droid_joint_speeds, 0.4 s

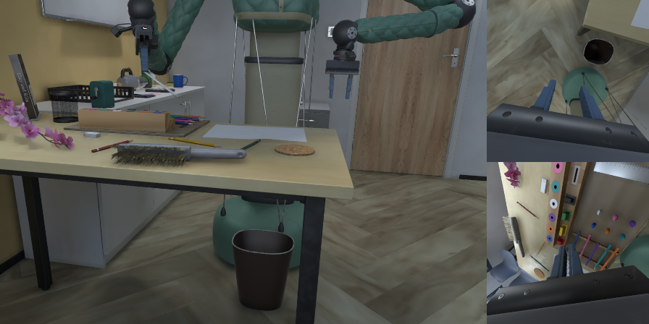R joints -1 29 -4 121 35 -87 81, 634 -327 920, 41 20 -89, -78 -44 -45, 6. L joints 8 64 -53 134 41 -82 63, 383 292 842, 0 0 -100, 0 -100 0, 46. Torso joints 857. Base. Camera 1739 190 958, -95 -17 -27, -18 98 2

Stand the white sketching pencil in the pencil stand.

[0.20, 0.17, -0.38, 0.02, -0.81, 0.11, -0.40, 1.00, 0.00, 0.00, 0.00, 0.00, 0.00, 0.00, 0.00, 0.59, -0.001, 0.000, 0.000, 0.000]
